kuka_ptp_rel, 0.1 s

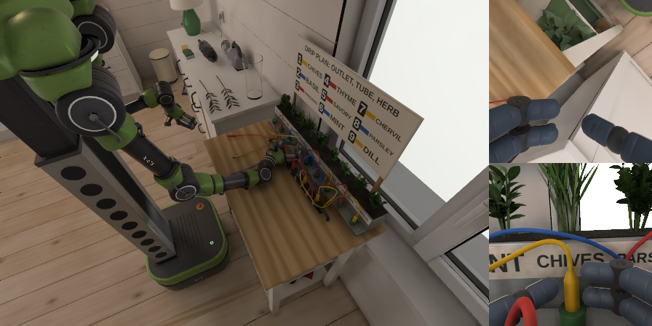R joints -4 8 59 120 -43 -43, 689 -120 821, 100 1 8, 0 -100 5, 17, tips 0 -18 130, 12 16 131, -12 17 130. L joints -7 -40 142 -18 -103 -44, 271 210 840, 44 -21 -87, -52 73 -44, 17, tips 0 18 130, 12 -17 130, -12 -17 130. Torso joints 600. Base. Camera 244 -739 1608, 18 62 -77, 92 -38 -9

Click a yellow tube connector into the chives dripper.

R: PTP_REL {A1 -0.01, A2 -0.12, A3 0.17, A4 -0.04, A5 0.03, A6 0.05}
R: GRIP(18.9)
L: GRIP(17.6)
